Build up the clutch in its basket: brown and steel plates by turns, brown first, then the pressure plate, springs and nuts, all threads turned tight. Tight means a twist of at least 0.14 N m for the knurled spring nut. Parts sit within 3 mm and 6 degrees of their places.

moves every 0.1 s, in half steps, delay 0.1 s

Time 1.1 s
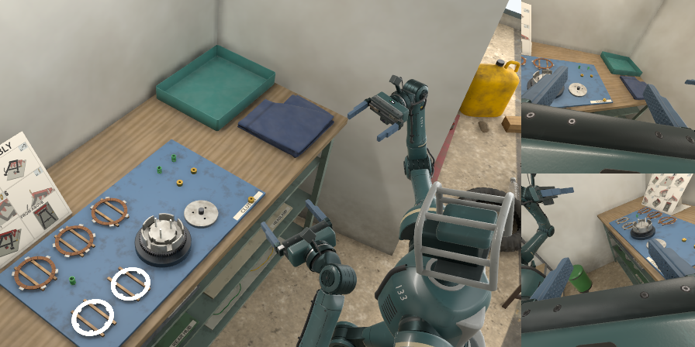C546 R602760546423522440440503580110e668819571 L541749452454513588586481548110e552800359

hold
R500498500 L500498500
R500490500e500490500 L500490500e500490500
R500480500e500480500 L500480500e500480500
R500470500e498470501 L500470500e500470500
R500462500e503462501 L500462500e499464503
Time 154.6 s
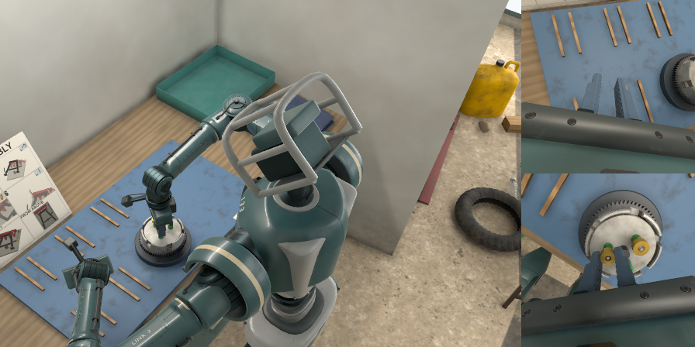C546 R461824491500600501464499593019e512750543 L415814450468576557587500550021e448756348

R499500498500592500500
R500500500498610501500e502498503
R500500500499614503500
R500500500501616502500
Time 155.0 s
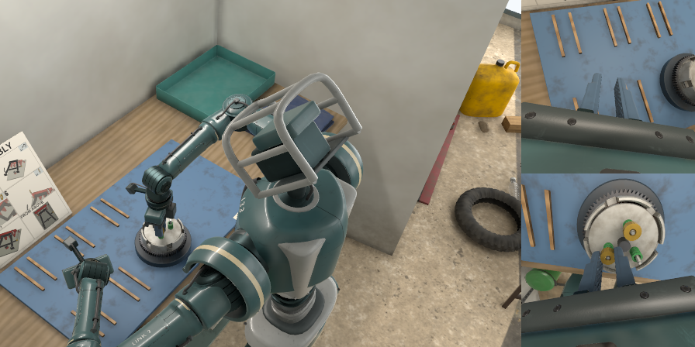C546 R461824491500600500528500596019e512750543 L415814450468576557587500550021e448757348

R500500500500616500500
R500500500500616500500
R500500500501616502500e500502500
R500500500501616502500
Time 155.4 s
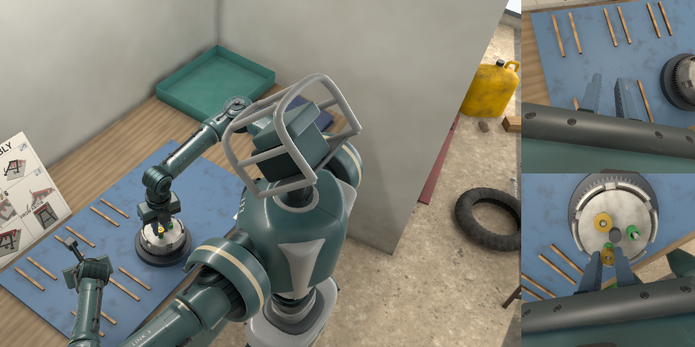C546 R461824491500600501590500543018e512752543 L415814450468576557587500550021e448757348

R500500500501614502500
R500500500501616502500
R500500500501616502500e500502500
R500500500499614503500
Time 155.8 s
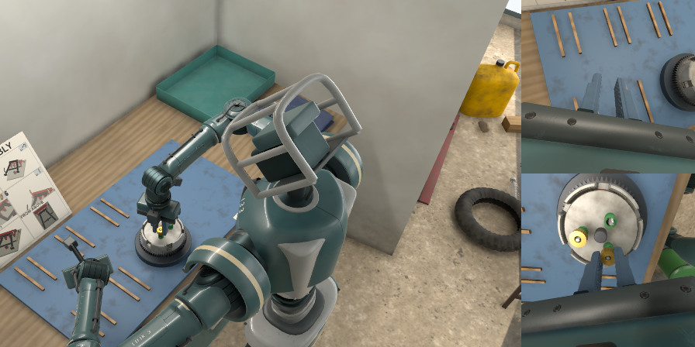C546 R461824491500600501592500462018e513753543 L415814450468576557587500550021e448757348

R500500500501614502500
R500500500501616502500
R502500499501616502500e504508502
R502500499501616502500
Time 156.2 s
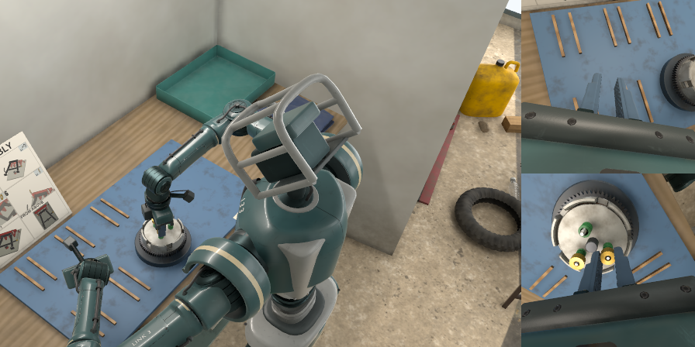C546 R461824491500600501534501406018e513755543 L415814450468576557587500550021e448757348

R502500499501616502500e504508502
R502500499500614500500
R502500499500614500500e504508502
R502500499500616500500
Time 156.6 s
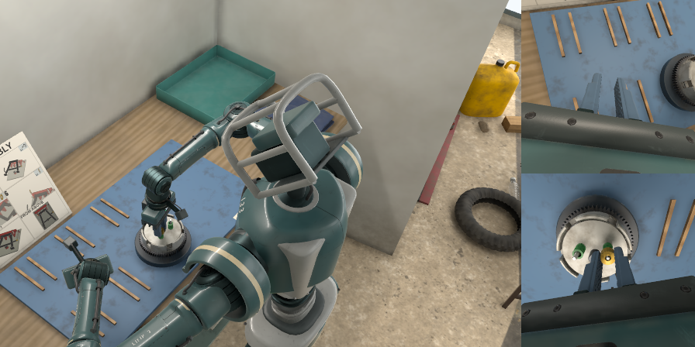C546 R461824491500600501453501412018e513757543 L415814450468576557587500550021e448757348

R502500499501614502500
R502500499501614502500e503510501
R502500499501614502500
R502500499498616501500
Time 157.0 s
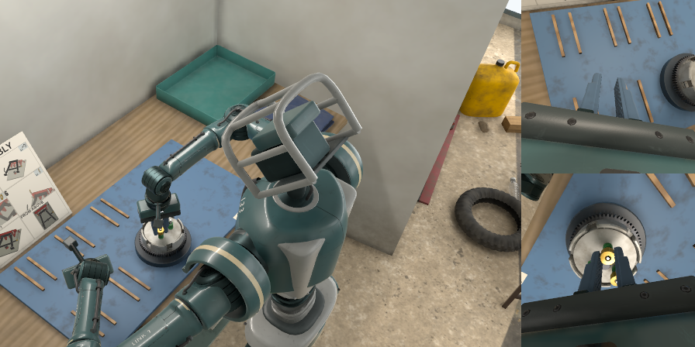C546 R461824491500600501403501475018e514759543 L415814450468576557587500550021e448757348

R502500499499608503500e503510501
R502500499501570502500
R502500499500526500500
hold
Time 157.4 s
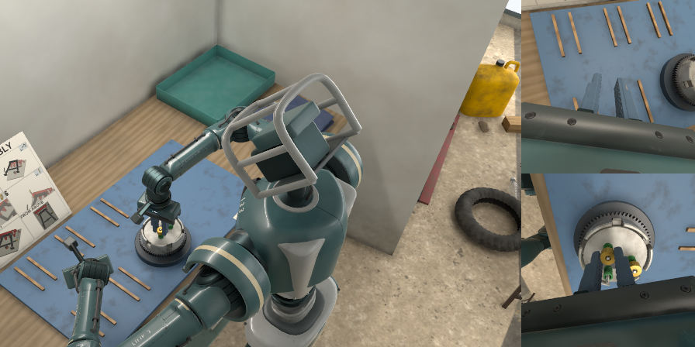C546 R461824491500600501407500536018e514761543 L415814450468576557587500550021e448757348

hold
R502500499500492500510
R502500499500478500508
R502500499500440500500
R498500501500406500500
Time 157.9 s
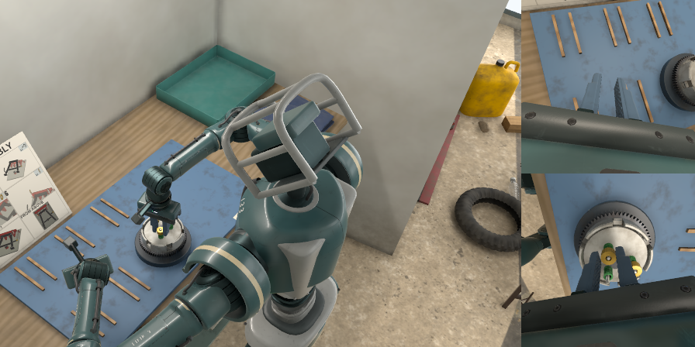C546 R462824491500600501405500531026e514761543 L415814450468576557587500550021e448757348

R498500501499390498500e494482499
R500500500499384498500
R500498500500384500500
R500500500500384500500
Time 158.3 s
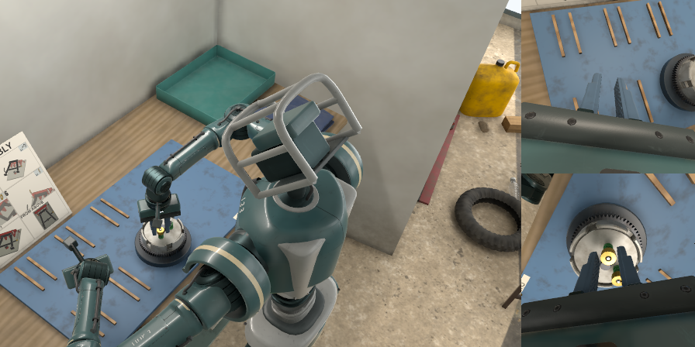C546 R461824491500600501405500468026e514758543 L415814450468576557587500550021e448757348

R498500501500386500500e497488499
R499500498499384498500
R500500500501384497500
R500500500502384499500e497488499
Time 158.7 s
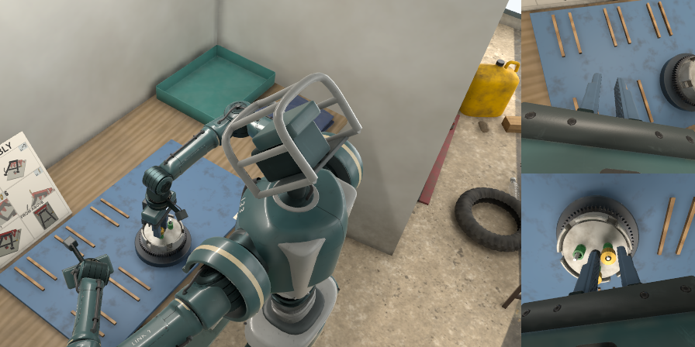C546 R461824491500600501470501405026e513756544 L415814450468576557587500550021e448757348

R500500500500386500500
R500500500499386498500e498486501
R501500502499386498500
R500498500500384500500
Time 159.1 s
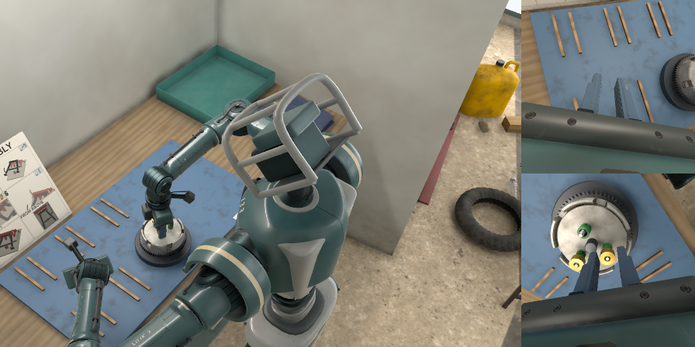C546 R461824491500600501550501414026e513754543 L415814450468576557587500550021e448757348

R499500498500384500500e500492500
R500500500500384500500
R500500500500384500500
R500502500502384499500e496492498
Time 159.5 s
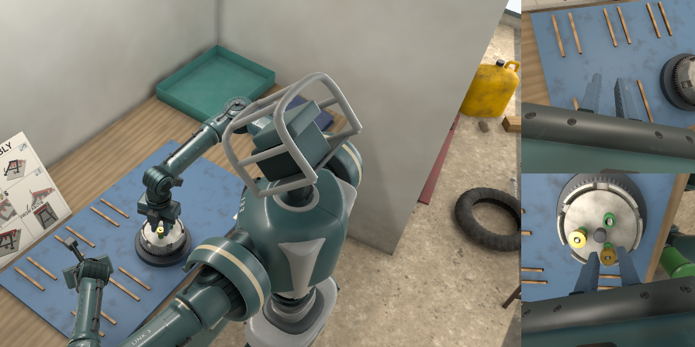C546 R461824491499600501598501480026e513752543 L415814450468576557587500550021e448756348

R498500501502386499500
R500498500499384498500
R500498500499384498500e500494500
R500502500500386500500
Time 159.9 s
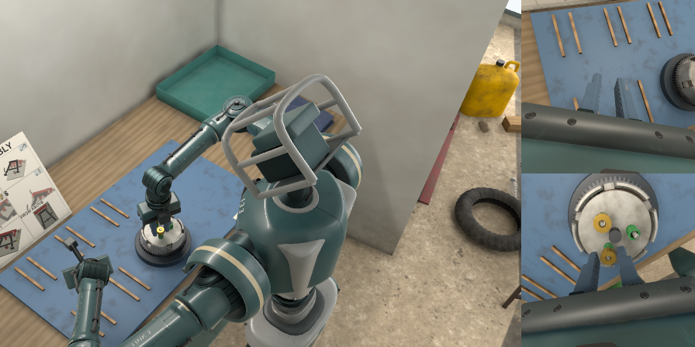C546 R461824491500600501581500559026e512751543 L415814450468576557587500550021e448757348

R500500500500384500500e495490496
R502500499501384497500
R500498500499384498500
R500500500500392500500e499496498
